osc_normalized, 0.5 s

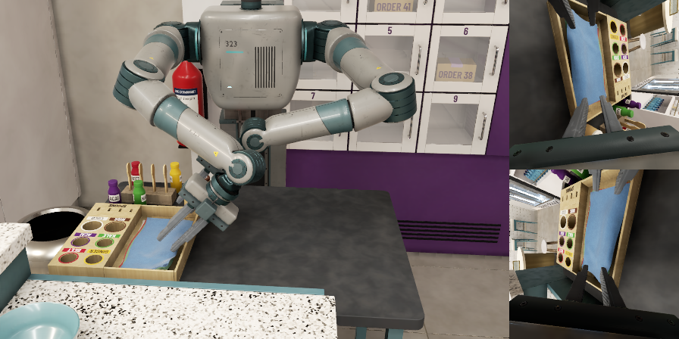R 680 -176 81, -5 -68 -73, 6 73 -68, 28. L 509 -158 86, -5 -68 -73, -6 -73 68, 28. Base. Camera 1724 40 731, -91 -2 -41, -2 100 -1

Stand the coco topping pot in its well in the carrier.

[-0.077, 0.136, 0.201, 0.247, -0.027, -0.097, 0.42, 0.026, 0.459, 0.249, 0.281, -0.030, -0.039, 0.48, 0.000, 0.000, 0.000]
